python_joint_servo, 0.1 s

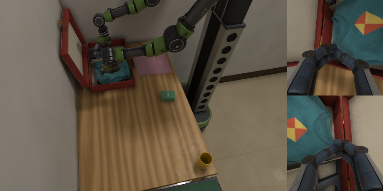R joints -4 29 49 21 -88 -14, 669 -83 135, 48 45 -76, 85 0 53, 0, tips 0 -3 143, 12 4 145, -12 3 146. L joints -7 24 57 22 -90 -11, 645 59 135, 47 -46 -75, -85 0 -53, 0, tips 0 4 144, 12 -4 146, -12 -4 146. Torso joints 779. Base. Camera 591 953 1050, -13 -58 -80, -98 21 1
right.servo_j([-0.069, 0.502, 0.862, 0.365, -1.531, -0.253])
right.gripper.move(0.000)
right.move_thumb(0.000, -0.003, 0.143)
right.move_index(0.012, 0.004, 0.145)
right.move_middle(-0.012, 0.003, 0.146)
left.servo_j([-0.115, 0.418, 0.995, 0.378, -1.563, -0.198])
left.gripper.move(0.000)
left.move_thumb(0.000, 0.004, 0.144)
left.move_index(0.012, -0.004, 0.146)
left.move_middle(-0.012, -0.004, 0.146)
torso.move(0.779)
base.move(0.000, 0.000, 0.000)

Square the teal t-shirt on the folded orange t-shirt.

right.servo_j([-0.070, 0.503, 0.861, 0.365, -1.531, -0.252])
right.gripper.move(0.001)
right.move_thumb(0.000, -0.006, 0.143)
right.move_index(0.012, 0.005, 0.146)
right.move_middle(-0.012, 0.004, 0.146)
left.servo_j([-0.114, 0.419, 0.995, 0.378, -1.564, -0.198])
left.move_thumb(0.000, 0.003, 0.144)
left.move_index(0.012, -0.003, 0.146)
left.move_middle(-0.012, -0.003, 0.146)
torso.move(0.754)
